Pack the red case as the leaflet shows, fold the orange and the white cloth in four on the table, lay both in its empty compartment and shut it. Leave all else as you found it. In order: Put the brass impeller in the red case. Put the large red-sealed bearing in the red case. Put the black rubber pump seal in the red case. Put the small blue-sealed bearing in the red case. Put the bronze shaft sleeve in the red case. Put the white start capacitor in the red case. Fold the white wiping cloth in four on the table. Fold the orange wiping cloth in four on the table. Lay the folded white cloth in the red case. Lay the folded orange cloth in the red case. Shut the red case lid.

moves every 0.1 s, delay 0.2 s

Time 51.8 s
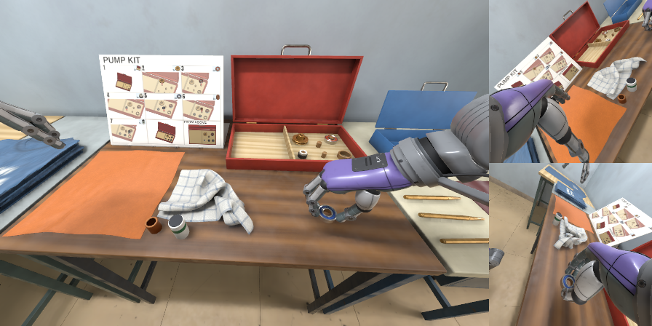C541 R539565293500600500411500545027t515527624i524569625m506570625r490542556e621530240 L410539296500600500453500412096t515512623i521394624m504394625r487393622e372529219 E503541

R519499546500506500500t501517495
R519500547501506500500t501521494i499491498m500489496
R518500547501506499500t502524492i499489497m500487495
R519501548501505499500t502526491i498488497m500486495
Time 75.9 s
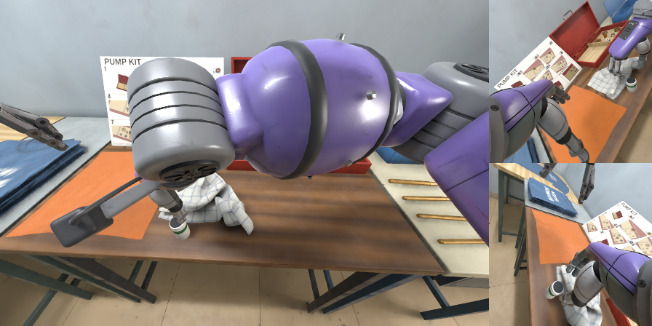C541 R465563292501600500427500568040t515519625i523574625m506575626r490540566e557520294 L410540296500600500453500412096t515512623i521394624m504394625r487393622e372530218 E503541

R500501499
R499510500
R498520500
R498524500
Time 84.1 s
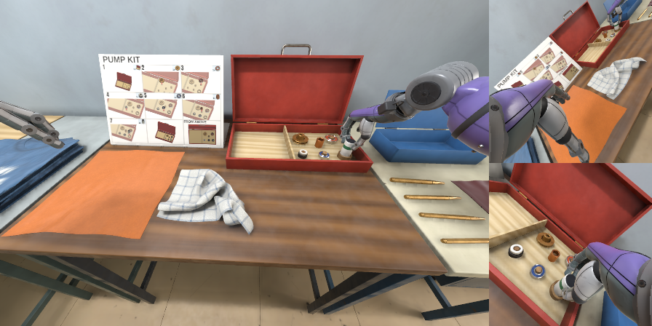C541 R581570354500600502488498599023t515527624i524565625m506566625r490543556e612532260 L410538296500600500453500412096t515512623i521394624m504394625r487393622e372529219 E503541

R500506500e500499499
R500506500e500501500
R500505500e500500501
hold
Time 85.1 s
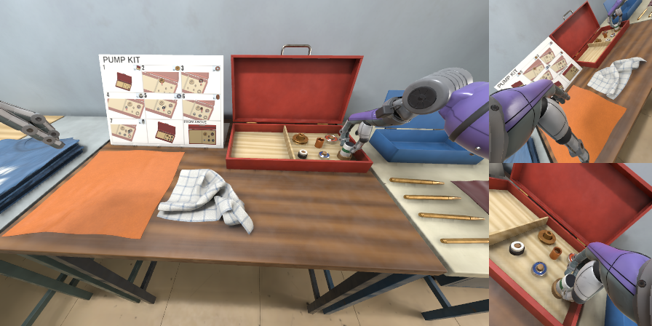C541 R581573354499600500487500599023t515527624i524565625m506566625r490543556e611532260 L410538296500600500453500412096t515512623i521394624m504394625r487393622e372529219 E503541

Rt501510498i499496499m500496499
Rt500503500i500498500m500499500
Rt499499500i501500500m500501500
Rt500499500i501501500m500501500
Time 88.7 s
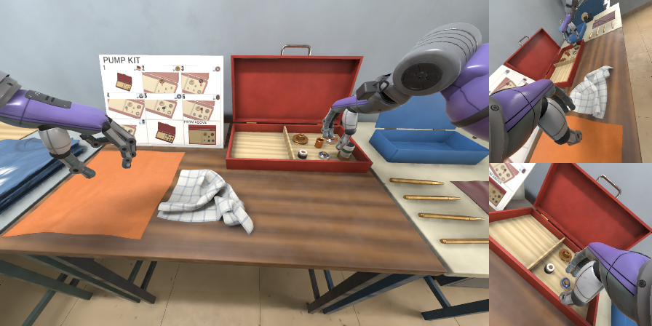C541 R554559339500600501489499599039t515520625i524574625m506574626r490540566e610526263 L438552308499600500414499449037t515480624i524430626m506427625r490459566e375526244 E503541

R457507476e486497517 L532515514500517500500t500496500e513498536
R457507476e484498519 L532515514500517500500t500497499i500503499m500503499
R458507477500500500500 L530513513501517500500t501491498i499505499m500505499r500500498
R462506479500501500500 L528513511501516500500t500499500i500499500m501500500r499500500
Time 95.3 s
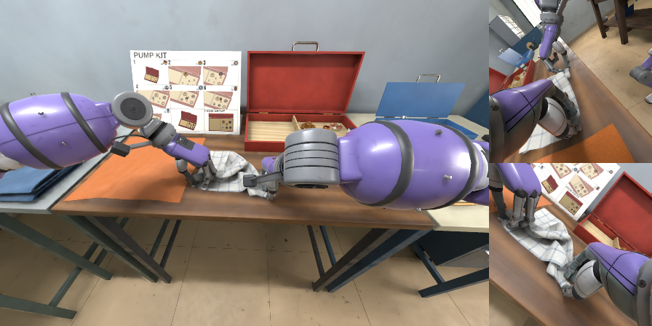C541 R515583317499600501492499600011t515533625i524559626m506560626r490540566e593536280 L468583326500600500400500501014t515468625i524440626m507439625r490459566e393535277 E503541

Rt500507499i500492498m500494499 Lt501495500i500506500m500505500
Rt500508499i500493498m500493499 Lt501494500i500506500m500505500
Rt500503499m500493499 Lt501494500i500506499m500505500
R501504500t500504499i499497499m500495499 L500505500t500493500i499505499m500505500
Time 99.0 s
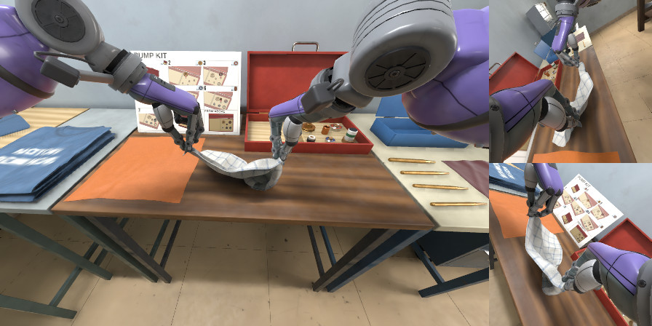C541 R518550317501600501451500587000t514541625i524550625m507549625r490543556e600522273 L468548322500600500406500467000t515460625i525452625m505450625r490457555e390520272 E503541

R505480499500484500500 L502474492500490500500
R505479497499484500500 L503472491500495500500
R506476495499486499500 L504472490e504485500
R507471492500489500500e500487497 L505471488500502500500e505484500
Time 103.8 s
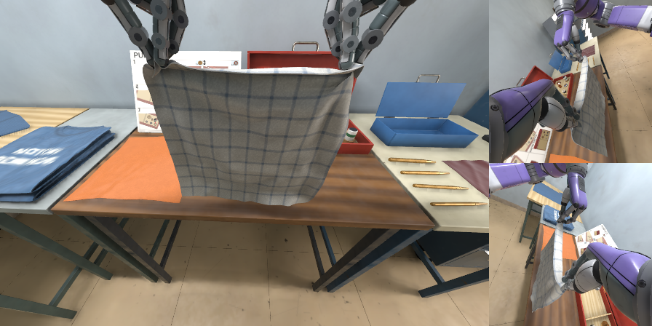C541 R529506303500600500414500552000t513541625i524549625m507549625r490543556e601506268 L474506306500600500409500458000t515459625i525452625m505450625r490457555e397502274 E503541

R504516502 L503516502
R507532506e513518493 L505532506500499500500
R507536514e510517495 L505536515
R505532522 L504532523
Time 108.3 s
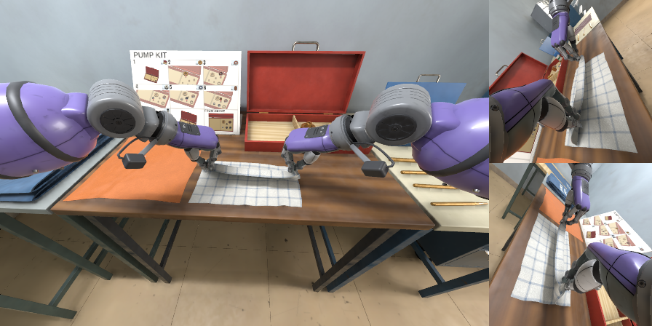C541 R531571325502596527411489545000t514542625i524549625m507549625r490543556e611539260 L475571328500596528407511464000t515459625i525452625m505450625r490457555e388532271 E503541

R500515485504499500500 L500515485503501500500m501508496
R500511491502499500500 L500511491502501500500
R500507495 L500507495
L500503499501500500500
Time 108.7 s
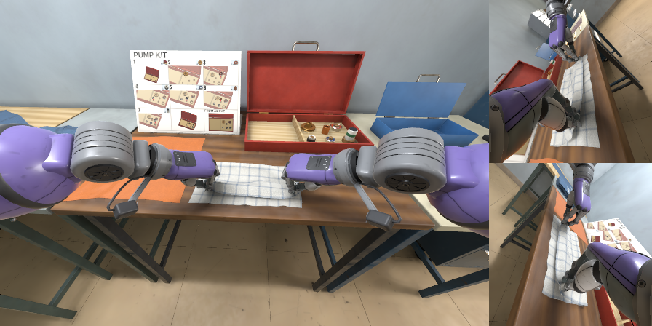C541 R530579316502593536410485542000t514542625i524549625m507549625r490543556e615542252 L475579319501593536406514468000t515459625i525452625m505450625r490457555e383535264 E503541

hold
hold
Li496508497
Rt503511495i498497498m499498498r500499502 Lt501488496i498502499m499502498r500501502
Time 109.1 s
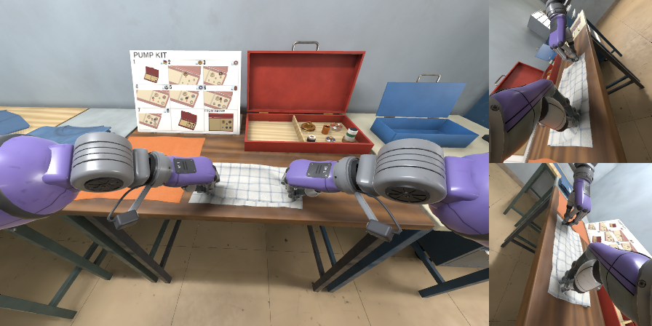C541 R530580315502593537410485541000t514542625i524549625m507549625r490543556e616542250 L475581318502593538406514469000t515459625i525452625m507450625r490457555e383536263 E503541

Rt502497499i500510502m500509500r500499505 Lt500502499i499492501m499492500r500501505
Rt501486499i501516501m501515500r500499507 Lt500512500i499483501m499485500r500502509
Rt502485500i501518501m500515501r500500507 Lt500514499i500483499m500485500r500502508
Ri500513499m500510501r500499505 Li499489498
Rt500495500i500505498r500499503 Lt500505500i500494499m500497500
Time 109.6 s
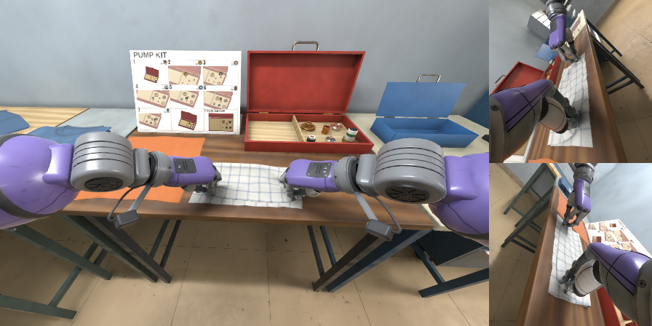C541 R530580315502593537410485541003t514538624i524556627m507557625r490542560e616542251 L475581318502593538406514469004t515462624i524446627m506442625r490459561e383536263 E503541

Rt500499500i500500499m500501500
hold
Lt500499500
hold
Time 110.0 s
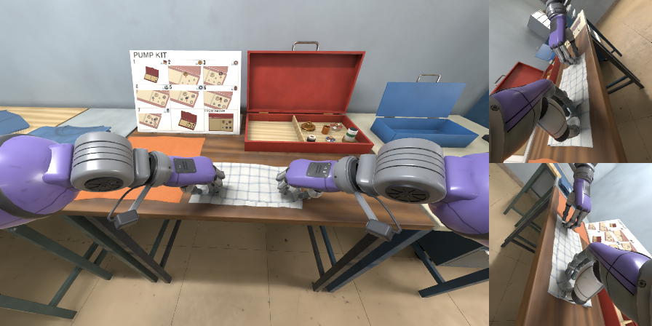C541 R530580315502593537410485541024t515527624i524566625m506567625r490541566e616542251 L475581318502593538406514469025t515473624i524434625m506433625r490460566e383536263 E503541

hold
R495484498t500495500i500505500m500505500 L502482505499501500500t500505500i500495500m500495500
R489471495499498499500 L505466513497502500500
R485475494496494498500 L512468526492504501500
R483487494492490498500t500499500 L520480537487507502500e531486541
R480492493490488498500 L531490537485509502500
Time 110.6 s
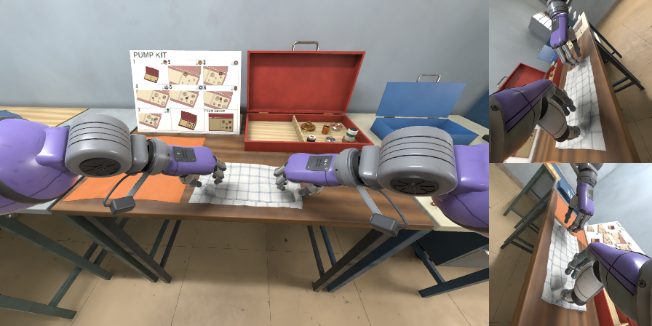C541 R528574314502593536410486540032t515523624i524570625m506570625r490541566e615540253 L476573320502593536406514470032t515476624i524430625m506430625r490460566e384534266 E503541

R478495492490487498500 L537498529486509502500
R476496493490487498500e480495527 L539502523487508502500
R475497496491487498500e478495527 L537503519489507502500
R473499499491487498500 L530504515491505501500
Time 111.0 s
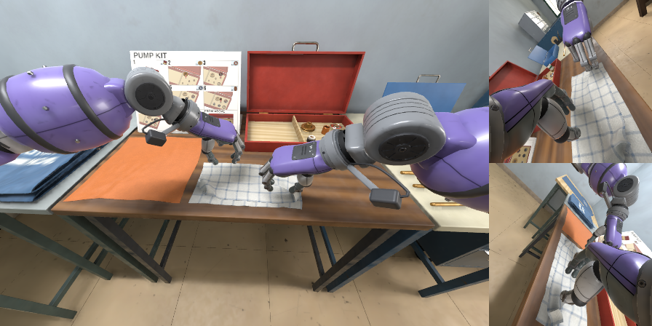C542 R519570310500597524404494526034t515522624i524571625m506571625r490541566e609539263 L488569334502599515402505480034t515478624i524429625m506429625r490460566e401530284 E503541

R471501501491488498500 L523503511494504501500
R474502503492489498500 L512503506497502501500
R478502504493490499500
R483502504494493499500
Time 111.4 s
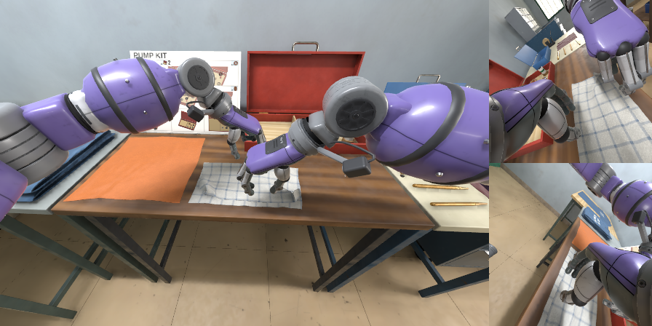C541 R507570309500600510400499507034t515522624i524571625m506571625r490541566e597538275 L501570340500600500401500488034t515478624i524429625m506428625r490460566e419531295 E503541

R488502503496495499500
R494501502
hold
R500500500500500500500
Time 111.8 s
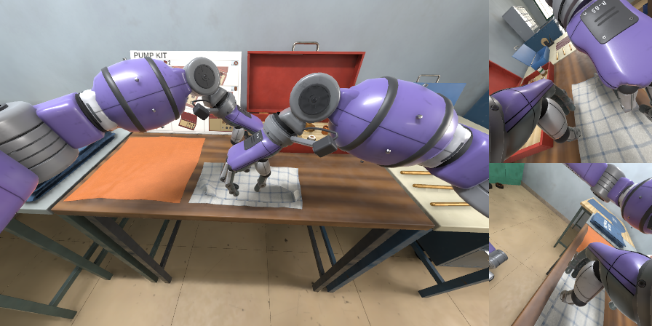C541 R500571310501600501400501495034t515522624i524571625m506571625r490541566e588539283 L502570340500600500401500489034t515478624i524429625m506428625r490460566e421531295 E503541

hold
R500502500 L500501501
R500510499 L501510501500501499500
R501518499500501500500 L503519501
R501521499 L502522502
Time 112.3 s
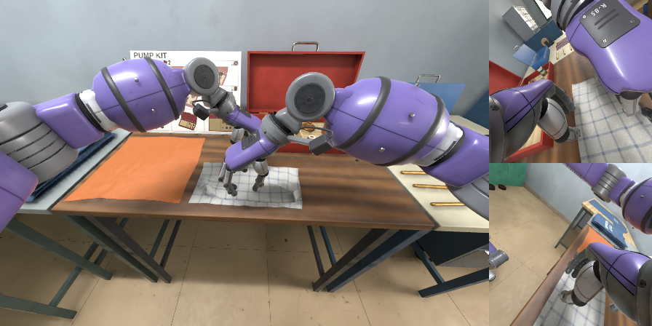C541 R499571310501600500400501494034t515522624i524571625m506571625r490541566e587539283 L502571341500600500401500489034t515478624i524429625m506428625r490460566e421531295 E503541

R500519499e502507497 L501519502e501506501
R499515499e502505498 L501516501
R500511500e501504499 L500510500
R500506500 L500506500
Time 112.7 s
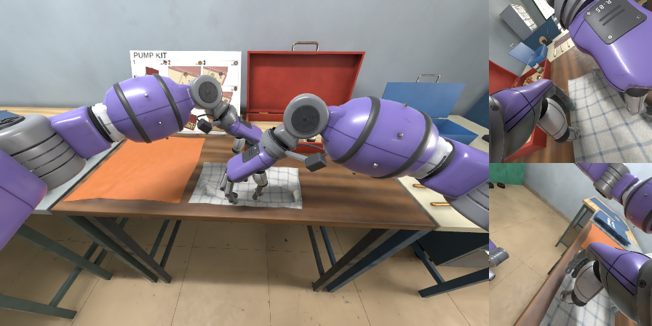C541 R499579310501600500400501495034t515522624i524571625m506571625r490541566e588543282 L503579341501600500401501490034t515478624i524429625m506428625r490460566e422535295 E503541

hold
hold
Lm500500501
R500501500 L499502500
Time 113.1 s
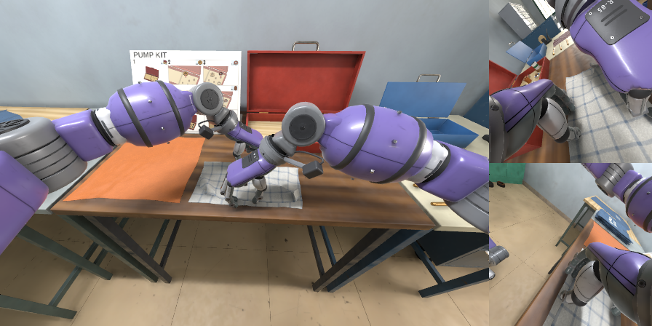C541 R499582310501600500400501495034t515522624i524571625m506571625r490541566e588543282 L503581341501600500401501490034t515478624i524429625m506429625r490460566e422536295 E503541

R500503500 L499503500
R500504500 L500503500
R500504500 L501502500
R501504500 L500502500
R501504500499500500500 L500503500
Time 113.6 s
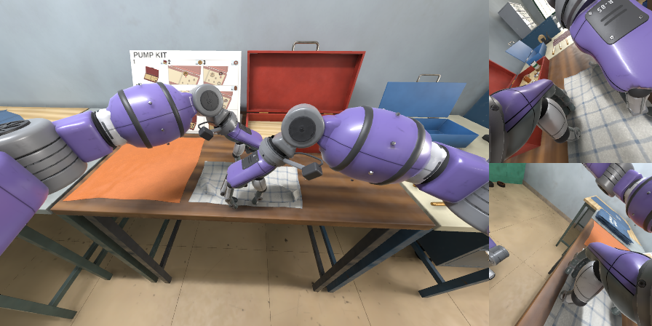C541 R499583309501600500400501495034t515522624i524571625m506571625r490541566e588544281 L503582341501600500401501490034t515478624i524429625m506429626r490460566e422537295 E503541

L500503500
hold
Li500500501
Lm500499500
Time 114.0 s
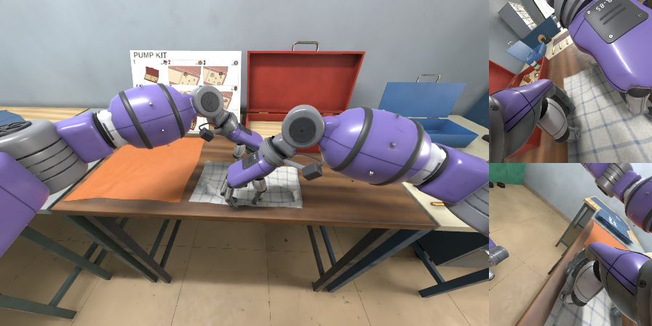C541 R499583310501600500400501495034t515522624i524571625m506571625r490541566e588544281 L503583341501600500401501490034t515478624i524429625m506429625r490460566e422537295 E503541

Rt501500501
Lt501500500
Rm500501501 L500504500
Rt501500500
hold
Lt501499500
hold
Li501499499
hold
Rm499501501
L500505500i500499500
Li500499501
hold
Rm500501501
Rt502500500
Rm501501501 Lt501499501i499499501
hold
Li499499500
Lm500499501
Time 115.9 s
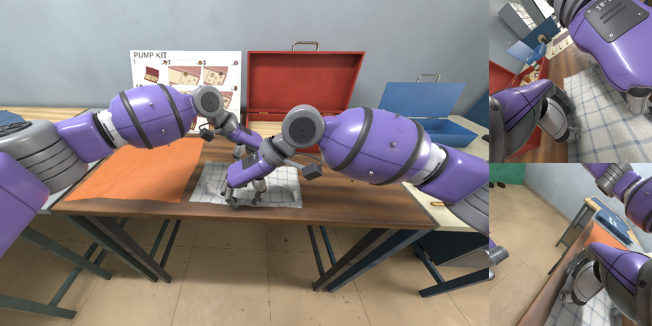C541 R499583310501600500400501495034t515522624i524571625m506571625r490541566e588544282 L504583341501600500401501490034t515478625i524429626m506429625r490460566e422537296 E503541

Rt500503500i500497500m500498501 L500505500t501495500i500504500m500502501
Rt500505500i500495500m500495500 Lt500493499i501505500m500505500
Ri500495500 L500505500500501500500t500492500i501506500m500506500
Rt500505500i500495500m500495500 Lt500493499i500507499m500506499
Rt500505500i500495500m500495500 L499504500t500495500i500506500m500505500
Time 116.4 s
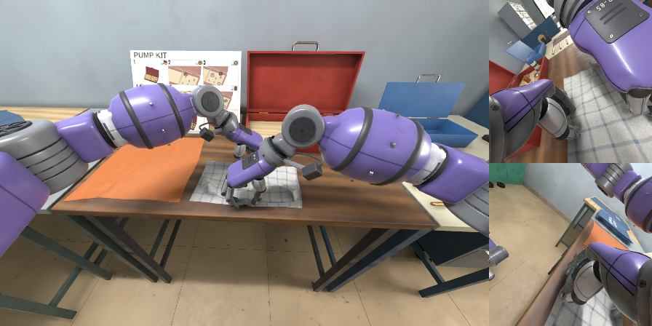C541 R499583310501600500400501495028t515524625i524568625m506568625r490541566e588544282 L504583341501600500401501490027t515474625i524432626m506432626r490460566e422537296 E503541

Rt500506500i500495500 Lt500494500i500506500m500505500
Rt500506500i500495500m500495500 Li500505500m500505500
Rt500506499i500495500m500496500 L500505500t500494500i500506500m500505500
Rt500507499i500494500m500495500 Lt500493499i500506500m500505500
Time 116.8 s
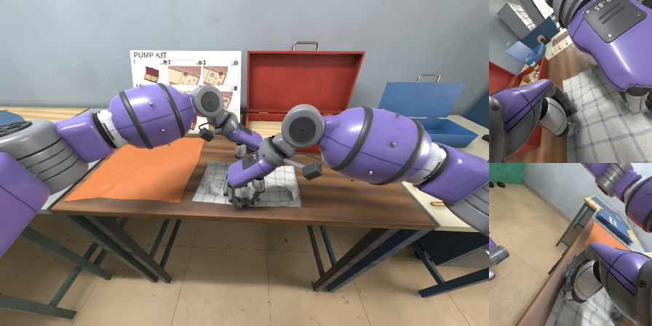C541 R499583310501600500400501495019t515528625i524562625m506562625r490541566e588544282 L503583341501600501400501490015t515468625i524439626m506438625r490460566e422537296 E503541

R500504501t500507500i500494500m500495501 Lt500492499i500506500m500505500
Ri499494500m500496500 Lt500493499i500507499m500505500
Rt500505500i499494500m500495500 L499505500t500498499i500507499m500506500
R500504500t500507499i500494499m500495500 Li499507498m500501499
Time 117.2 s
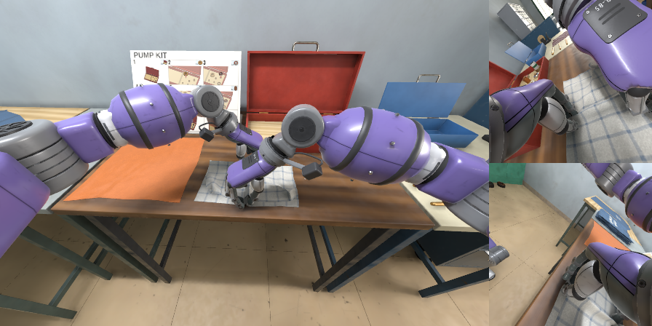C541 R499583310501600500400501495006t515534625i524555626m506556625r490541566e588544282 L504583341501600501400501490005t515464625i524446626m506443626r490460566e422537296 E503541

Rt500507499i500494498m500495500 Lt501490497i498504498m500503498
Rt500502500m500494500 Lt502483496i497505498m499506497r500499498
Rt501506499m500497499 Lt503477493i497508497m499509496r500500497
Rt501514496i498496499m499495497r500500498 Lt503478492i497510496
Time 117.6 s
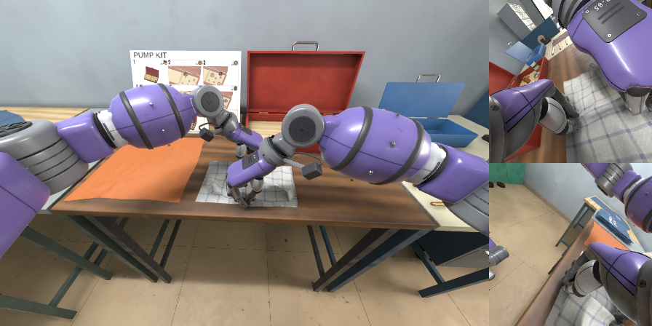C541 R499583310501600500400501495000t515537625i524547625m507552626r490541566e588544282 L504583341501600501400501490004t514465625i524448626m507444625r490460566e422537296 E503541

Rt502520492i497493497m499492495r500500497 Lr500500497
Rt502520492 Lr500500497
Rr500500497
Rr500500497 Lr500499497
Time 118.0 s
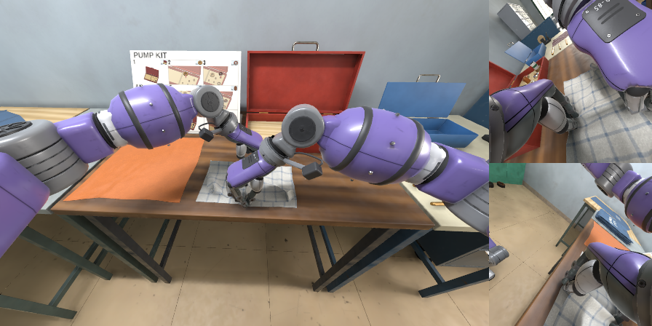C541 R499583310501600500400501495000t515539625i523545624m507551625r490541563e588544282 L503583341501600501400501490001t514463625i524448626m506445625r490460562e422537296 E503541

hold
Rr500500497 L499505500r500499497
R500504500 Lr500499498
Rr500501497 Lr500499498
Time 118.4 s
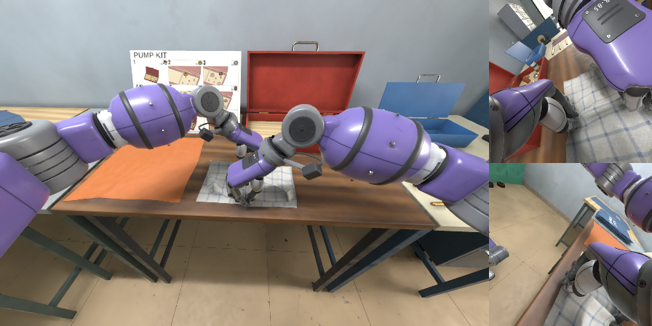C541 R499583310501600500400501495000t515539625i523545624m507551625r490541560e588544282 L503583341501600501400501490001t514463625i524448626m506445625r490459558e422537296 E503541

Lr500499499
R500504501 Lr500499499
Rr500501499
hold
Rr500501499 L499505499
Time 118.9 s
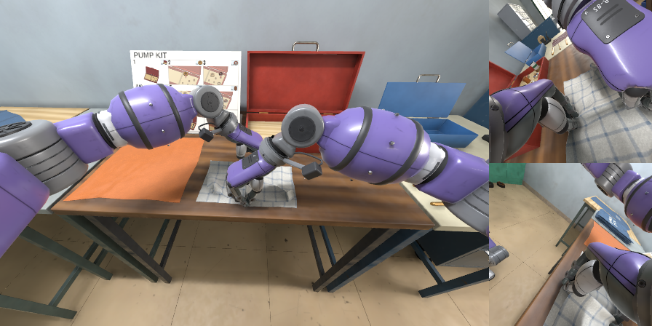C541 R499583310501600500400501495000t515539625i523545624m507551625r490542556e588544282 L503583341501600501400501490001t514462625i524448626m506445625r490457556e421537296 E503541

hold
hold
R500494500 L499494500499500501500
R500483500 L500484500
R500479500500501500500 L501479501
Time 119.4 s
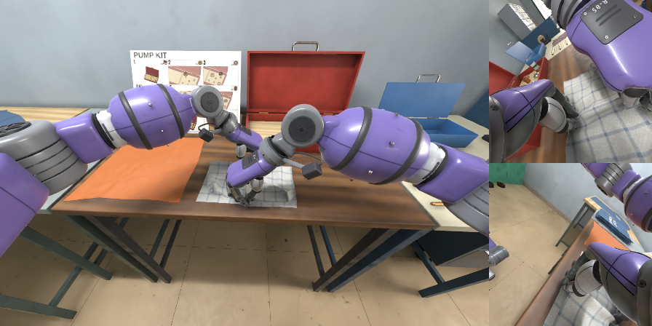C541 R499583310501600500400501495000t515539625i523545624m507551625r490543556e588544282 L503583341501600500400501490001t514462625i524448626m506445625r490457556e421537295 E503541

R500484500 L500483500500499501500
R500491500 L500490500
hold
hold
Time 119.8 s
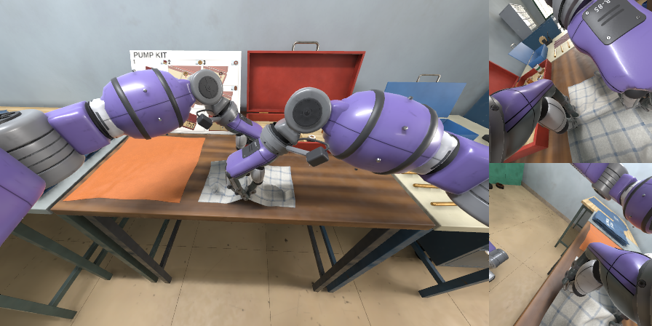C541 R499575310501600500400501496000t515539624i523545624m507551625r490543556e588541282 L503575341499600500401499489000t515461624i524448626m506445625r490457556e422534296 E503541

R500500500
R499497501 L499498500
R495484503 L495484502
R491470505 L489470505e497484499
R486464507 L484464507e497481499
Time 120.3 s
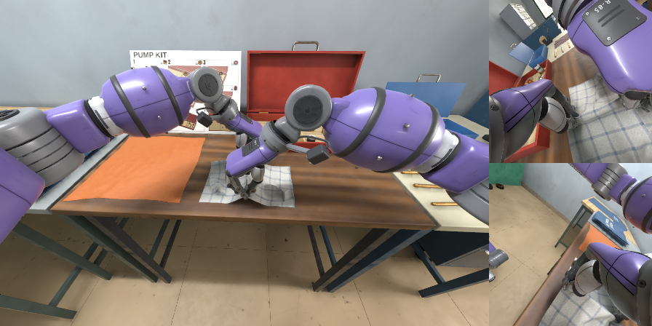C541 R499574310501600500400501496000t515539624i523545624m507551625r490543556e588540282 L503574341499600500401499489000t515461624i524448626m506445625r490457556e422533296 E503541

R482466509500499500500 L481465509499499500500e495483497
R478469512500498500500 L476470512499498500500e495486497
R474471514500497500500 L472472514500498500500e494487496
R472473513500497500500 L471474514500497500500
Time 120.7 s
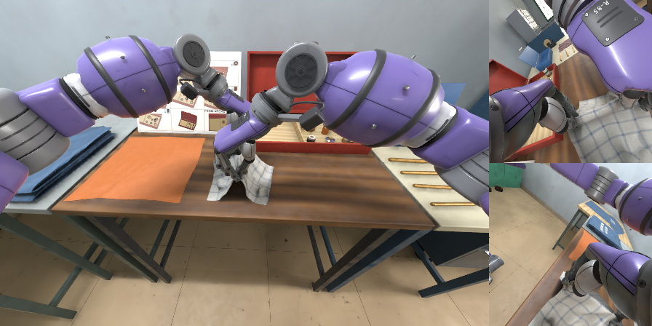C541 R493560313501600500400501495000t515539624i523545624m507551625r490543556e581533287 L497560344499600499401499489000t515461624i524448626m506445625r490457556e420526295 E503541

R472474514501497500500 L470475514500497500500
R473476515501497501500 L471476515500497501500
R476481514500497503500 L473479514500497502500
R492502508501498509500 L489499509500498508500
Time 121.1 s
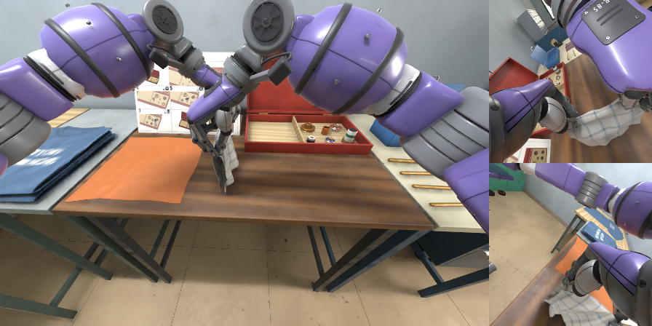C541 R482549319501600500400501491000t515539624i523545624m507551625r490543556e566526293 L484550350500600499401500485000t515461624i524448626m506445625r490457556e418522294 E503541

R511520503501499514500 L507518505501499514500
R529525501501500516500e545536489 L526525501501500517500
R536521500501501516500 L536521498501500516500e533491510
R538516498501500514500 L538516498501500514500
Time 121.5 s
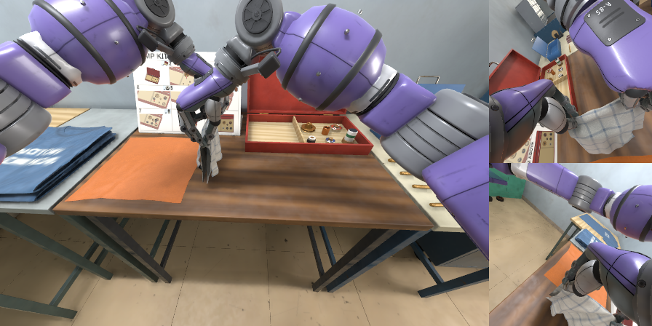C541 R478548323489599500401490487000t515539624i523545624m507551625r490543556e565530293 L479548355489599499402489482000t514461624i524448626m506445625r490457556e422518295 E503541

R539516497500500512500 L539515498501500513500
R540518498500500509500 L540518498501500510500
R539519499500500506500 L540518498501500506500
R537518499499499503500 L538518498501500504500
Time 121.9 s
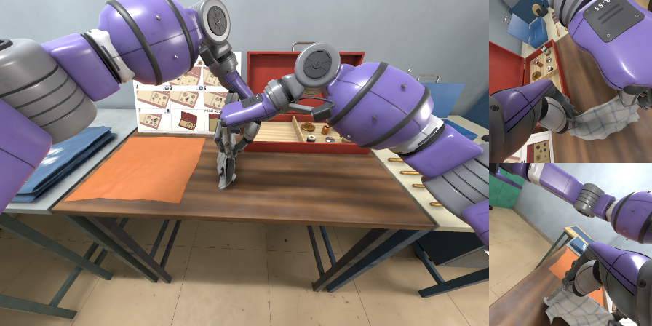C541 R493556322468595502406469487000t515539624i523545624m507551625r490543556e584543284 L494556354467594500407468482000t514461624i524448626m506446625r490457556e438515299 E503541

R536519498499499502500 L537519498
R536521499e521508480 L537521498500501501500
R534521499500500500500e519505481 L535521498
R533523499500500498500e516505482 L533523499500500499500
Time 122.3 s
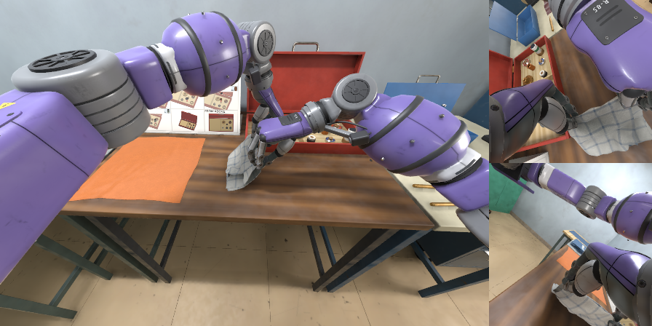C541 R510564322462592502408462487000t515539624i523545624m507551625r490543556e595551274 L511564353460592501410461481000t514461624i524448626m506446625r490457556e455518300 E503541

R531525498500500497500e512504485 L531524499501500497500
R528523499499500495500e510501488 L529524499501500495500
R524518499499500493500 L526519499500500493500
R519513499500500493500 L519514499500500494500
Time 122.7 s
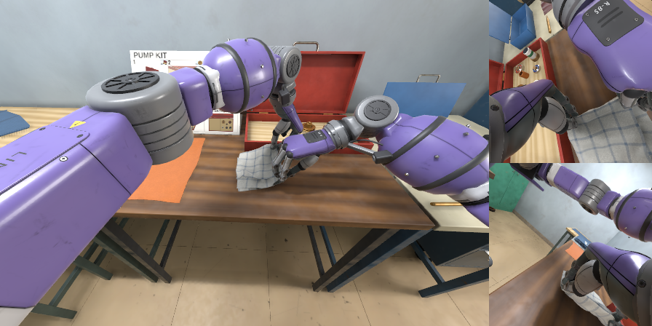C541 R524574321463593502408464487000t515539624i523545624m507551625r490543556e602553266 L525574352462592501409463482000t514461624i524448626m506446625r490457556e470524298 E503541

R513510499500500495500 L514509499500500495500
R507505500500500497500 L507504500
hold
hold
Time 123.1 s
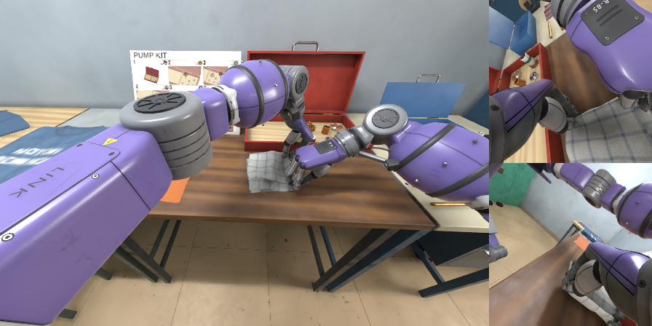C541 R533580321471596502405472487000t515539624i523545624m507551625r490543556e605553263 L535581351470595501406470482000t514461624i524448626m506446625r490457556e475528297 E503541

hold
Rt502516494i499496498m498493496r500500501 Lt502483494i498507497m500506497r500500501
Rt501505497i501506501m499502498r500499504 Lt501494498i499499499m500499499r500502504
Rt500492500i501516502m500512500r500499505 Lt501507500i500489500m500491500r500502508
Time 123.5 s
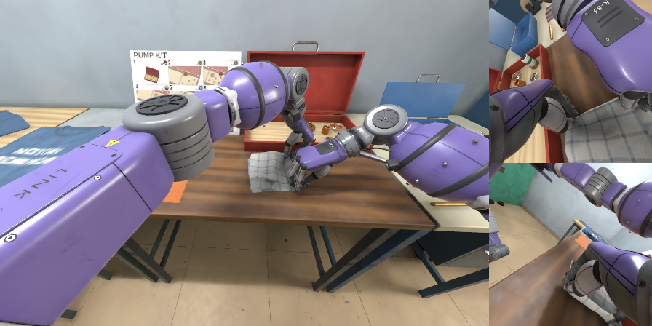C541 R534581321472596502405473487000t515539624i523545624m507551625r490543556e605553263 L535581351470596501406471482000t514461624i524448626m506446625r490457556e475529297 E503541

Rt500487501i501517502m500514501r500497507 Lt500512500i500486500m500489500r500500507
Rt500486501i500514501m500513501r500498507 Lt500514500i500487499m500490500r500501506
Rt500493500m500506500r500499505 Lt500507500i500494500m500495500
Rm500501500 Li500499500m500499500
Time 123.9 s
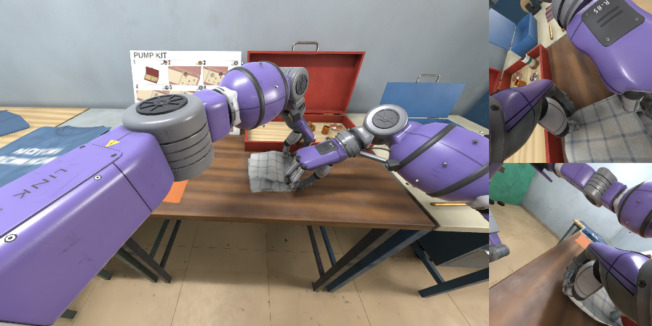C541 R534581321472596502405473487016t515531624i524561626m506564625r490540563e605553263 L535581351470596501406471482018t515469624i524437626m506436625r490458563e475529297 E503541

hold
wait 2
R496484500500501500500t500498501i500503500m500502500 L490485500t500503500i500497500m500497500
R493469500499503500500t500496501i500505500m500504500 L478470501500498499500t500504500i500496500m500496500e469481508
R490472500498508499500t500497500 L469471503501492498500t500503500
